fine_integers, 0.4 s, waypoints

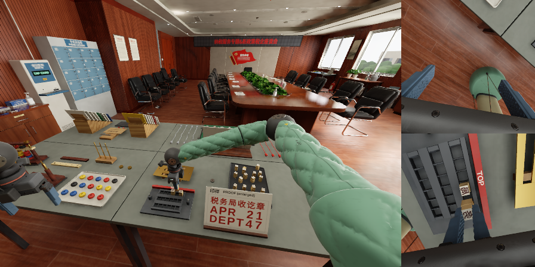R 716 -49 99, 0 0 -100, 91 -41 0, 15. L 593 432 293, 0 0 -100, 0 -100 0, 110. Camera 151 -22 740, 84 -25 -48, -28 -96 0
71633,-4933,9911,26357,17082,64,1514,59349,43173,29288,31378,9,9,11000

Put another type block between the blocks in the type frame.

71662,-4820,8238,26353,17088,63,13,59330,43203,29292,31394,12,11,11000
